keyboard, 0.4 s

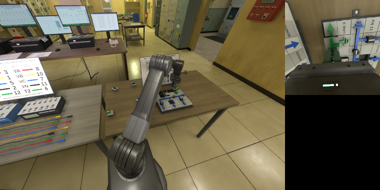R 298 591 743, 1 100 0, 26 0 -97, 9. Base. Head -16 43. Camera 1469, 0 69 73, 100 0 0

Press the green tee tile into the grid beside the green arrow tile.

> a2 f21 w1 x9
